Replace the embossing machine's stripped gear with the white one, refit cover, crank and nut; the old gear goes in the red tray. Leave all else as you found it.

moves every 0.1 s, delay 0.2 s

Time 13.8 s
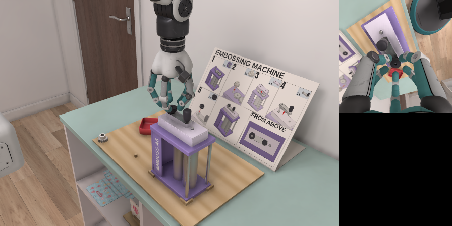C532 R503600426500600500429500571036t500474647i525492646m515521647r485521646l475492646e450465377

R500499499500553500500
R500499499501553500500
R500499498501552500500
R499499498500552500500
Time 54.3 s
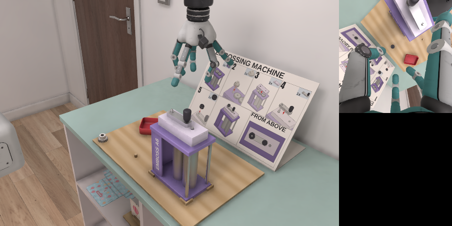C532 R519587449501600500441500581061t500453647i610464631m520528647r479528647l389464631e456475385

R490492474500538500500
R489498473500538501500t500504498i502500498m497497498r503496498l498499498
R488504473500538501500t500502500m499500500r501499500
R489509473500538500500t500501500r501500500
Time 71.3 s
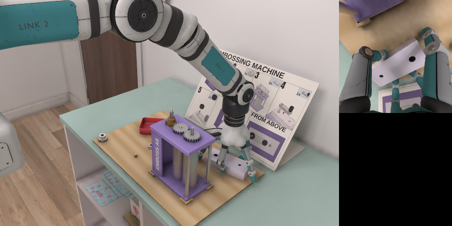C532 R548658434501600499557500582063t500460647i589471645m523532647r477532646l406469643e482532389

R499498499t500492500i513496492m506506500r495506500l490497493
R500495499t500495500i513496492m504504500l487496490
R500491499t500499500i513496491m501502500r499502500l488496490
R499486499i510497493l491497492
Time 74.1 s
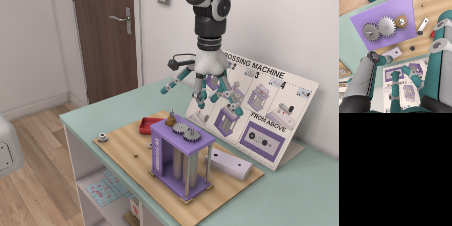C532 R523600432501600500551499586031t500477645i612464630m514519645r486519646l390464632e462477381

R463500489r498503502l497499497
R472505491i504499496l496499496
R483510494500499501500i504499496r500501501
R493515496
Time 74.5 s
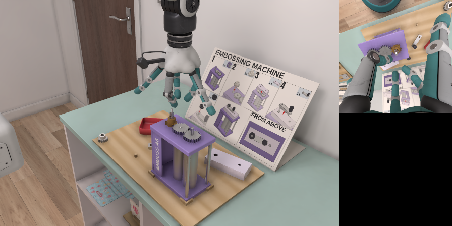C532 R506598427501600500550500587033t500476647i609465633m514519647r485520646l390464632e452466377

R498521497
R500523498
R500519499
R500513499
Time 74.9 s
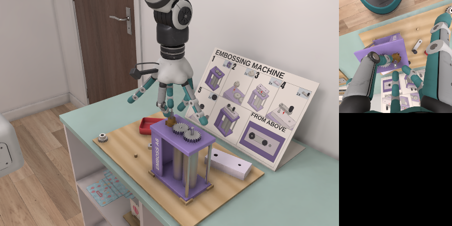C532 R503606426500600500549500587033t500475647i610465632m514520647r485520647l389464631e452467378

R499508498
R500504498
R500501499
hold
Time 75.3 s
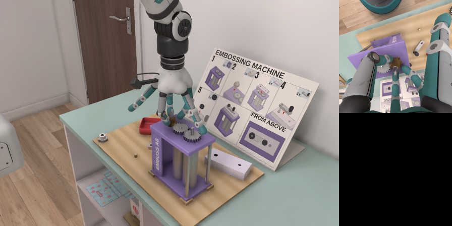C532 R503612426500600500549500587033t500475647i609465632m514520647r485520647l389464631e455471381

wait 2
Rt500504500i503499497m498497500r502497500l498499498
Rt500507500m495494500r504494500
Rt500510500m494491500r506492500
Rt500503499m499499499r502497499
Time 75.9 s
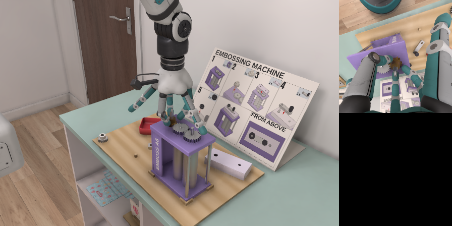C532 R503612426500600500549500587030t500477647i609465632m514519647r486519647l389464631e455471381

Rt500505498i502499498m497496498r503496498l499500499
Rt500508495i499500500m495493495r504494496l502501502
Rt500511494i496501503m493491495r506492495l505502505
Ri495502504m494492495l507502506
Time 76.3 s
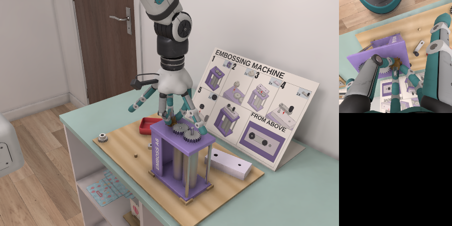C532 R503612426500600500549500587019t500483646i609465633m510514646r490514646l389464631e455471381

R500498498i496501503l507502506
R500495498i498501501l506502504
R500490499t500510495i499500500m494492495r506492495l504501503
R500484499l504501502
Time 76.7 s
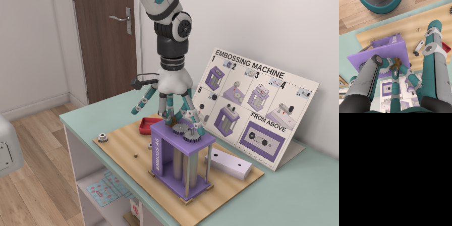C532 R503611426500600500549500587017t500484646i600467640m510514646r490514646l396466637e455471381

R500480499m494491495l505501503
R500479498t500511494m494491494l503501502
R500480499i504499497l505502503
R500482499
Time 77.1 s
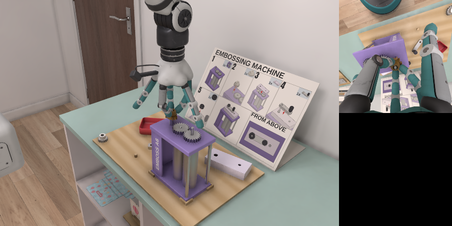C532 R503605426500600500549500587017t500484646i596469643m510513646r490514646l402468641e453468379

R500485499r506491495l503501501
R500490498l502501501
R500494499l502501501
R500497499l504501502
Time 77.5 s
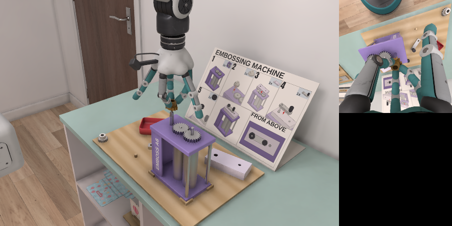C532 R503598426500600500549500587017t500484646i595469643m510513646r490514646l406470643e450464376

hold
hold
R499496501
R498494505
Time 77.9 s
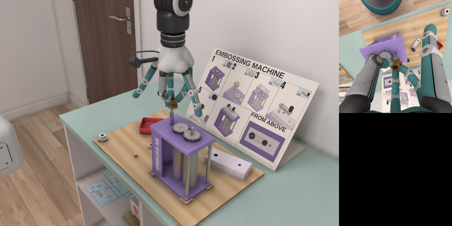C532 R503597426500600500549500587017t500484646i595469643m510513646r490514646l410471645e449464375

R496495513
R493498521
R490503531
R489507538
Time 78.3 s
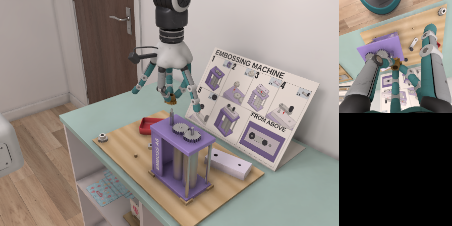C532 R502596430500600500549500587017t500484646i595469643m510513646r490514646l410471645e448464376

R488512543
R487516545500501500500
R487520544501504500500
R488522541501509500500
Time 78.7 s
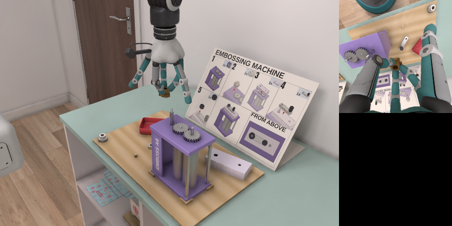C532 R497600447500600499550501587017t500484646i595469643m510513646r490514646l410471645e448470385

R489524537501516499500
R490525534501523499500
R491525530501527499500
R492526527501528499500
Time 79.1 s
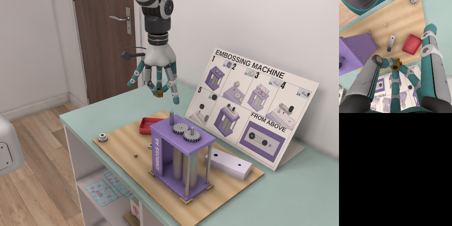C532 R492610465500600499564500577017t500484646i595469643m510513646r490514646l410471645e449481398

R493529524502528498500
R494531521502529498500
R495533517502528499500
R496535514501527499500
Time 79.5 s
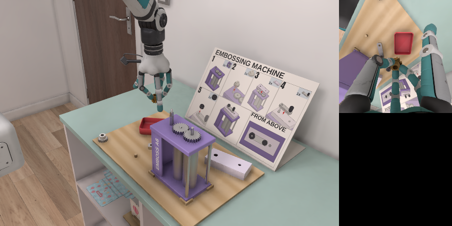C532 R489622477502600500590498544017t500484646i595469643m510513646r490514646l410471645e448494407

R497533510501522499500
R497530506502517499500
R499524502502511499500
R500518499501507500500
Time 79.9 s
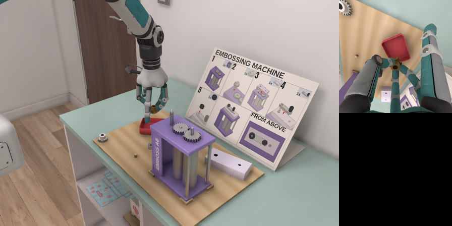C532 R487637483503600499599497510017t500484646i595469643m510513646r490514646l410471645e449508413

R500512498
R500506499
R500502499
hold
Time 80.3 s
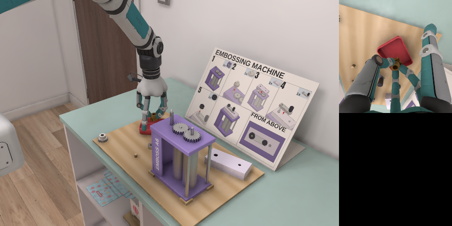C532 R487645484503600500600497500017t500484646i595469643m510513646r490514646l410471645e449515415

R500499498
hold
R500499499
R499503500
R498507500
R497513501
